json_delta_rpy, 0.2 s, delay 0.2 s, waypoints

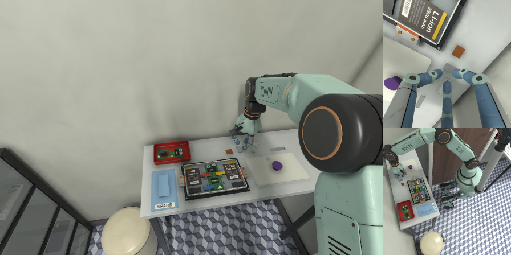R 567 45 850, 0 0 -100, 97 23 0, 22, tips 0 -19 146, 16 10 147, -16 10 147. Base. Camera 68 217 1390, 73 6 -68, 8 -100 0

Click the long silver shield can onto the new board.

{"arm": {"position": {"x": -3.7, "y": 3.7, "z": -34.0}, "rotation": {"roll": -0.4, "pitch": 0.3, "yaw": -0.5}, "index": {"index_x": -0.1, "index_y": -0.2, "index_z": 0.0}, "middle": {"middle_x": 0.1, "middle_y": -0.2, "middle_z": 0.0}}, "base": {"forward": -0.1, "left": -0.2, "turn_left": 0.0}}
